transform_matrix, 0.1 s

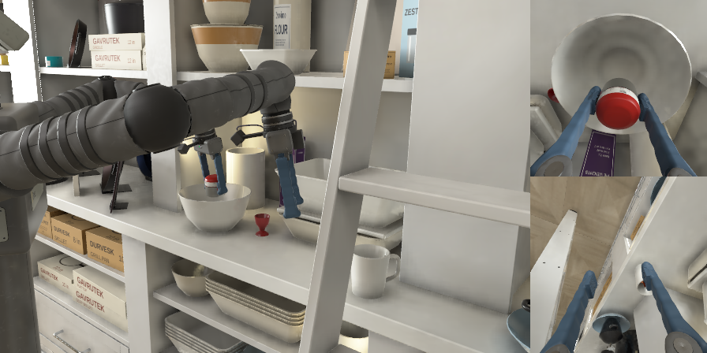R 627 -220 230, 17 -8 -98, 41 91 0, 78. L 567 341 132, 18 7 -98, -37 93 0, 61. Camera 283 -1184 534, 27 93 -23, 96 -28 0
right matrix: -0.897 0.406 0.173 0.627 0.397 0.914 -0.082 -0.220 -0.191 -0.005 -0.982 0.230; gripper: 0.078
left matrix: -0.913 -0.367 0.177 0.567 -0.361 0.930 0.066 0.341 -0.189 -0.004 -0.982 0.132; gripper: 0.061

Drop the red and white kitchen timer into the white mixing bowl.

right matrix: -0.898 0.406 0.173 0.627 0.397 0.914 -0.082 -0.220 -0.191 -0.005 -0.982 0.230
left matrix: -0.920 -0.367 0.137 0.566 -0.363 0.930 0.051 0.341 -0.146 -0.003 -0.989 0.084; gripper: 0.048
